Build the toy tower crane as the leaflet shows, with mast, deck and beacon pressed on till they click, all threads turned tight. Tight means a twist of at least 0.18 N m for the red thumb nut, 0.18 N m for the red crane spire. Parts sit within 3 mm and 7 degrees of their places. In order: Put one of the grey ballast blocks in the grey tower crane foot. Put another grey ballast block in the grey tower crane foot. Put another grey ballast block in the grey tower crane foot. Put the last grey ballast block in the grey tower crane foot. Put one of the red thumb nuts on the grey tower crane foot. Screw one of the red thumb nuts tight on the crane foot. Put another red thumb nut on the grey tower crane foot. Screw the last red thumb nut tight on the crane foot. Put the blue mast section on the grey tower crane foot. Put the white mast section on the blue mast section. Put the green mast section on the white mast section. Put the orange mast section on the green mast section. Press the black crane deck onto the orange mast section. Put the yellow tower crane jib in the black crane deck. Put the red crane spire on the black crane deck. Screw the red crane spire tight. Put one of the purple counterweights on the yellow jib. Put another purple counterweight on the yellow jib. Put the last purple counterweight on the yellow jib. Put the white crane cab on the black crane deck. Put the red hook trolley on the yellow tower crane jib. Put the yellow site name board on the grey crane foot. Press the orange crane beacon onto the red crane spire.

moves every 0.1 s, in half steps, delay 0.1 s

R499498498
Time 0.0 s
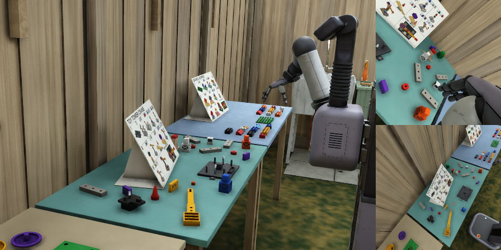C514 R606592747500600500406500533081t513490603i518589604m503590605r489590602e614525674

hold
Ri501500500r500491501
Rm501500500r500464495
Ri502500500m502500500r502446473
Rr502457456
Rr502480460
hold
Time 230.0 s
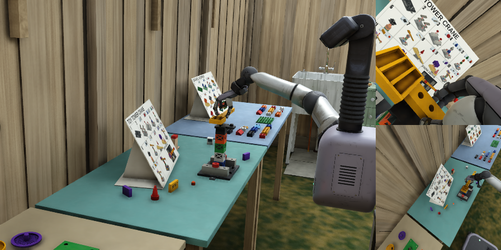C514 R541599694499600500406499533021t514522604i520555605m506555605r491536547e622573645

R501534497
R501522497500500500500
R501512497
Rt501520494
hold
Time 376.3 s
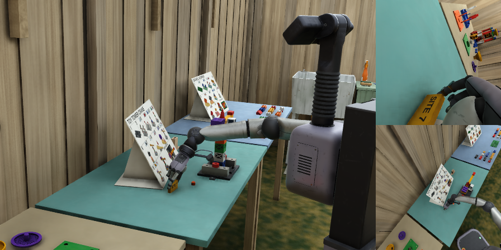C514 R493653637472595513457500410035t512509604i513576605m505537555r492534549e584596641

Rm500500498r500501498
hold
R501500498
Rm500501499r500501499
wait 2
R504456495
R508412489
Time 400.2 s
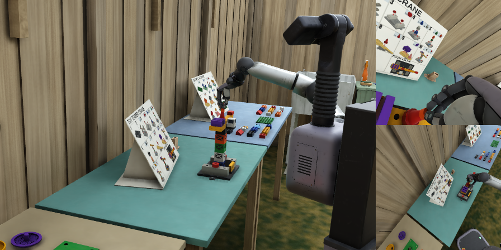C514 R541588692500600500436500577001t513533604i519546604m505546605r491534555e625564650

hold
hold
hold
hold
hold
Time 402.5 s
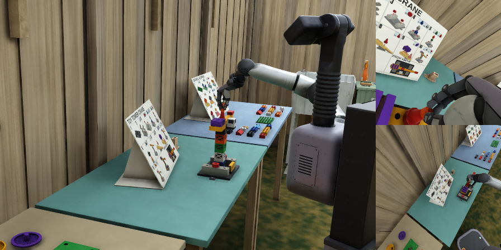C514 R541589692499600501436499577005t513531604i520548605m506549605r492534556e626564650

R498516499500500497500
Rr500500498
Rt501505499
R497520500i499497499
R499526502r500501499
R499534502
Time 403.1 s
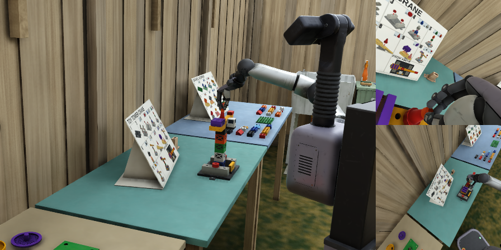C514 R541590692499600501436498577004t512531604i520547605m505548605r492534553e626564650

R498540503
R498544503
hold
hold
hold
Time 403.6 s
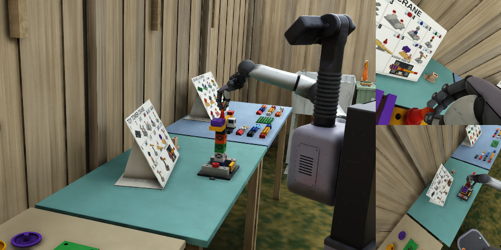C514 R541590692498600502436497577005t512531604i520548605m505548605r492535552e626565650

R498528503t501505499i499498500m500497499
R496514502t500502500i500499500m500499500
R497500500t500499500i500501500m500501500
R497488500t500498500i500502500m500502500
R498486499t500496500i500504500m500504500
R500486497t500495500i500505500m500505500
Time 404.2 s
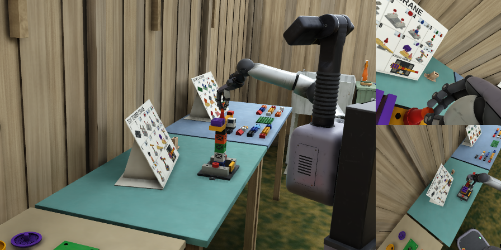C514 R541589692500600500436500577007t512530604i520549605m504550605r492535552e625564650

Rt501494500i500505500m500506500r500500501
R500496497t501495500i500504500r500499502
R500506497m501503500r500499502
R498514499r500500502
R500518497t500499501i500501501r500500501
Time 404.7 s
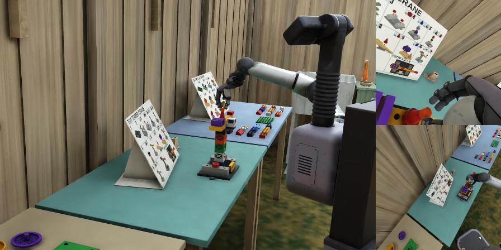C514 R541589692500600500436500577021t513523604i520556605m505557605r492534554e625563650

R500516497r500500501
hold
hold
hold
R500500497
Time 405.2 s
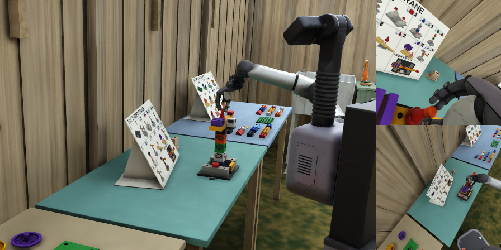C514 R541591692500600500436500577022t512522605i520556606m505557605r492534555e626564650

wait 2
Rt500506500i500494500m500495500
hold
Rt500506499i500493499m500495500
Rt500506499i500493499m500495500
Rt500501500i500494500m500495500
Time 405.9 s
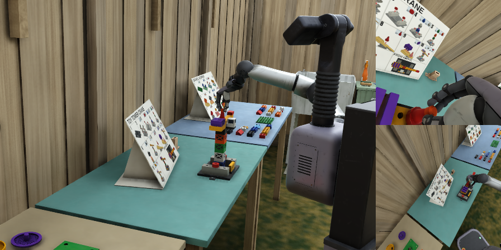C514 R541592692500600500436500577011t512528605i520550605m505552605r492534555e626564650

Rt500503499i499499499m500499499
Rt501509497i498497498m500498498r500500499
Rt502515495i498495497m499496497r500500497
R501496498t502515495m499494498
R501492498i499493498m500494498e498506503
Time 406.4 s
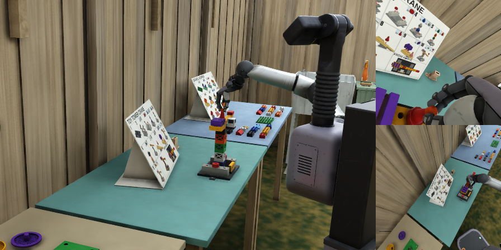C514 R541592692500600500436500577008t513530604i520549605m505551605r492534553e626564650

R500490497t501513496r500500498
R500490497r500500498
Rr500500498
hold
Rt501513495r500500498
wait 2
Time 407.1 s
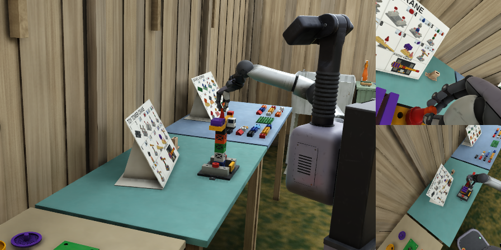C514 R541591692500600500436500577008t513530604i520549606m506551605r492534550e625565650

Rt500507498i499496499m500497499
Rt500500501i500499500m500499500r500500501
Rt500499500i500501500m500501500
Rt500498500i500503500m500503500
Rt500497499i500504499m500504499
R500496497t500493499i500509499m500508499r500500502
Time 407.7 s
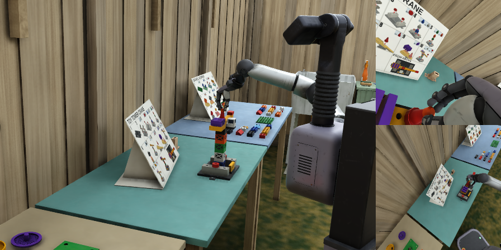C514 R541590692500600500436500577014t512526605i520552606m506554605r492534550e625565650

R501476491t500485500i500515500m500515500r500500503
R505454484t500479500i500521500m500521500r500500504
R511444461m500515500r500500503
R516448437i499509500r500500502
R520458418r500500502
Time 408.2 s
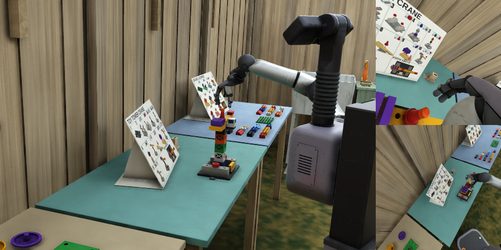C514 R542584689500600500436500577056t512506605i520574605m506574605r492534554e625562649

R523466408r500500501
R526472403e535490493
R527476401e532492493
R526476400e529494494
R524476406
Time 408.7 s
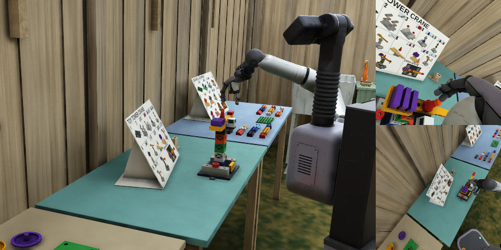C514 R547578669500600501436499577060t512503604i520576606m506575605r492534555e633559647

R516484430
R509490460
hold
hold
R500498497
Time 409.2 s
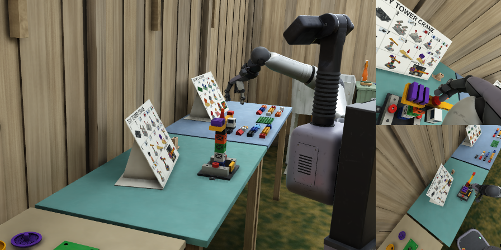C514 R549576661500600500436500577060t512503604i520576606m506575605r492534555e635558646

hold
hold
hold
hold
R498498496
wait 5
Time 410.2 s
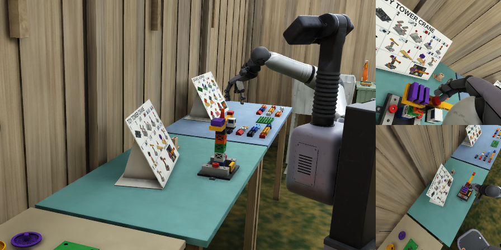C514 R549576660500600500436500577060t512503604i520576606m506575605r492534555e635558646

hold
hold
hold
hold
hold
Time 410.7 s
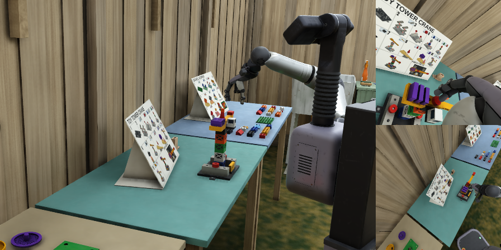C514 R549576660500600500436500577060t512503604i520576606m506575605r492534555e635558646

done
